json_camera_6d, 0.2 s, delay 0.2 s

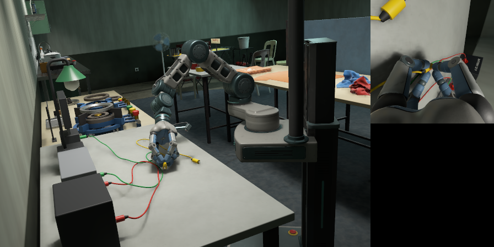R -75 134 1195, 8 81 -57, -75 -34 -57, 14, tips 0 -21 156, 13 0 153, 0 12 153, -20 0 156. Base. Camera 502, -10 -95 -29
{"arm": {"position": [-0.075, 0.134, 1.195], "rotation": [0.661, -0.472, -0.583, -0.746, -0.336, -0.574], "gripper": 0.014, "thumb": [0.000, -0.021, 0.156], "index": [0.013, 0.000, 0.153], "middle": [0.000, 0.012, 0.153], "ring": [-0.020, 0.000, 0.156]}, "base": [0.000, 0.000, 0.000]}

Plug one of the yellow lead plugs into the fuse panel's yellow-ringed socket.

{"arm": {"position": [-0.109, 0.106, 1.191], "rotation": [0.555, -0.331, -0.763, -0.831, -0.274, -0.485], "gripper": 0.018, "thumb": [0.000, -0.019, 0.156], "index": [0.017, 0.000, 0.155], "middle": [0.000, 0.017, 0.155], "ring": [-0.016, 0.000, 0.155]}, "base": [0.000, 0.000, 0.000]}
